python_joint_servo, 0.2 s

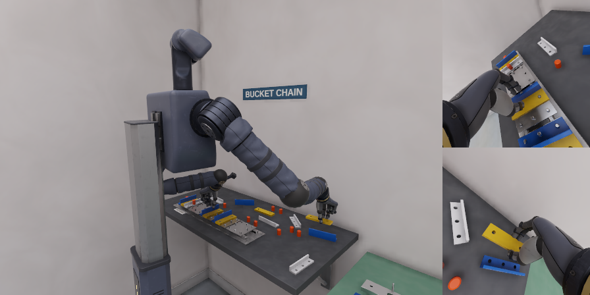R joints 37 22 -48 64 31 -44 17, 646 -171 68, 2 0 -100, 97 26 1, 28, tips 15 24 124, 24 68 125, 7 68 125, -10 41 57, -21 40 52. L joints -20 1 -18 116 -46 -108 106, 282 250 77, 5 8 -100, 12 -99 -7, 23, tips 15 -27 124, 23 -66 126, 6 -65 125, -10 -42 57, -22 -40 53. Torso joints 914. Base. Camera -323 -890 617, 50 85 -18, 86 -51 -2
right.servo_j([0.654, 0.392, -0.836, 1.115, 0.534, -0.772, 0.303])
right.gripper.move(0.028)
right.move_thumb(0.015, 0.024, 0.124)
right.move_index(0.024, 0.068, 0.125)
right.move_middle(0.007, 0.068, 0.125)
right.move_ring(-0.010, 0.041, 0.057)
right.move_little(-0.021, 0.040, 0.052)
left.servo_j([-0.348, 0.011, -0.320, 2.019, -0.806, -1.886, 1.850])
left.gripper.move(0.023)
left.move_thumb(0.015, -0.027, 0.124)
left.move_index(0.023, -0.066, 0.126)
left.move_middle(0.006, -0.065, 0.125)
left.move_ring(-0.010, -0.042, 0.057)
left.move_little(-0.022, -0.040, 0.053)
torso.move(0.914)
base.move(0.000, 0.000, 0.000)

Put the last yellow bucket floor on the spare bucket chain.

right.servo_j([0.600, 0.473, -0.900, 1.315, 0.675, -0.783, 0.121])
right.gripper.move(0.014)
right.move_thumb(0.017, 0.048, 0.117)
right.move_index(0.023, 0.056, 0.122)
right.move_middle(0.006, 0.055, 0.120)
right.move_little(-0.021, 0.041, 0.052)
left.servo_j([-0.252, 0.064, -0.379, 1.997, -0.751, -1.833, 1.683])
left.gripper.move(0.043)
left.move_thumb(0.015, -0.017, 0.124)
left.move_index(0.023, -0.075, 0.125)
left.move_middle(0.006, -0.075, 0.125)
left.move_ring(-0.010, -0.040, 0.062)
left.move_little(-0.021, -0.039, 0.055)
